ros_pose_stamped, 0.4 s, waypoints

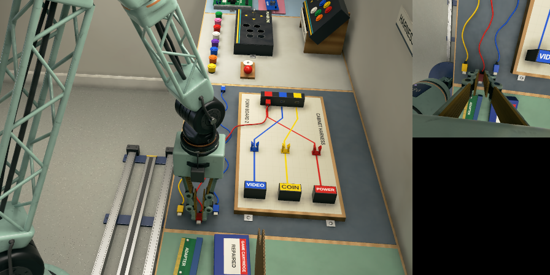R 330 -374 29, 0 0 -100, 0 -100 0, 14. Base. Camera -484 -444 978, 76 5 -65, 8 -100 1
pose: {position: {x: 0.3304, y: -0.3739, z: 0.0287}, orientation: {x: -1.000, y: 0.001, z: -0.001, w: 0.000}}
gripper: {position: 0.0144}
base: {forward: 0.0000, left: 0.0000, turn_left: 0.000}

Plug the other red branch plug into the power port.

pose: {position: {x: 0.3711, y: -0.3808, z: 0.0987}, orientation: {x: -1.000, y: 0.000, z: 0.000, w: 0.000}}
gripper: {position: 0.0000}
base: {forward: -0.0002, left: -0.0001, turn_left: 0.000}
